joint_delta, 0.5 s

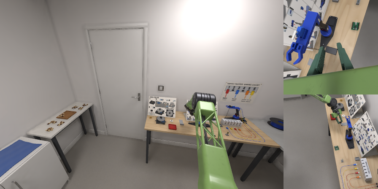R joints 8 66 63 127 -37 90, 1164 -268 190, 32 -53 -79, -85 -52 0, 36. Torso joints 816. Base. Camera 31 211 970, 89 16 -42, 18 -98 0

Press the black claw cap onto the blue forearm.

R483566256626349350490 B500500500
